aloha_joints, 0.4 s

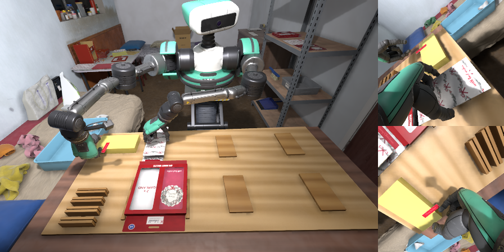R joints 108 36 -103 32 88 -108 -17, 540 -453 92, -83 -24 -51, 52 1 -85, 15, tips 15 26 124, 15 68 125, 6 44 74, -10 40 66, -21 39 59. L joints 97 -5 -87 68 95 -57 -18, 465 -243 44, -3 1 -100, -3 100 1, 56, tips 15 0 124, 15 -96 125, 6 -44 67, -10 -41 60, -22 -40 54. Torso joints 173. Base. Camera 1025 -60 542, -79 -5 -60, -3 100 -5
[1.692, -0.093, -1.520, 1.190, 1.664, -0.989, -0.309, 0.58, 0.015, 0.000, 0.124, 0.015, -0.096, 0.125, 0.006, -0.044, 0.067, -0.010, -0.041, 0.060, -0.022, -0.040, 0.054, 1.892, 0.628, -1.799, 0.560, 1.539, -1.890, -0.301, 0.16, 0.015, 0.026, 0.124, 0.015, 0.068, 0.125, 0.006, 0.044, 0.074, -0.010, 0.040, 0.066, -0.021, 0.039, 0.059, 0.173, 0.000, 0.000, 0.000]

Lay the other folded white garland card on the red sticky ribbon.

[1.692, -0.091, -1.520, 1.194, 1.664, -0.988, -0.309, 0.42, 0.015, -0.007, 0.124, 0.015, -0.090, 0.126, 0.006, -0.044, 0.067, -0.010, -0.041, 0.060, -0.021, -0.041, 0.054, 1.893, 0.630, -1.799, 0.564, 1.539, -1.891, -0.299, 0.16, 0.015, 0.025, 0.124, 0.015, 0.068, 0.125, 0.006, 0.044, 0.074, -0.010, 0.040, 0.067, -0.021, 0.039, 0.059, 0.173, 0.000, 0.000, 0.000]
